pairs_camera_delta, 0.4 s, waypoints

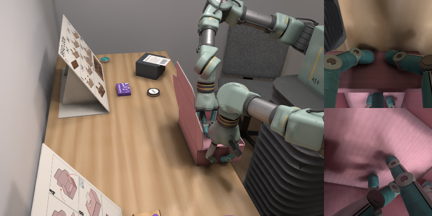R 147 82 1034, -1 94 34, 21 34 -92, 38, tips 0 34 130, 17 13 157, -25 5 155. L 177 156 919, -6 78 63, -74 38 -55, 25, tips 0 20 144, 15 -6 143, -21 -13 145. Base. Camera 675, 4 -82 -57

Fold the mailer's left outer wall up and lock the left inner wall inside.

R: position x=+7 y=+16 z=+11 rotation rx=+1.8 ry=+0.4 rz=-0.6 grip=-2 thumb thumb_x=+0 thumb_y=+0 thumb_z=+0 index index_x=+4 index_y=+2 index_z=+1 middle middle_x=+11 middle_y=+5 middle_z=+1 | L: position x=+1 y=+6 z=-3 rotation rx=-0.3 ry=+0.2 rz=-0.1 grip=-20 thumb thumb_x=+0 thumb_y=-13 thumb_z=-5 index index_x=-15 index_y=+6 index_z=-7 middle middle_x=+22 middle_y=+13 middle_z=-10 | base forward=+0 left=+0 turn_left=+0.0
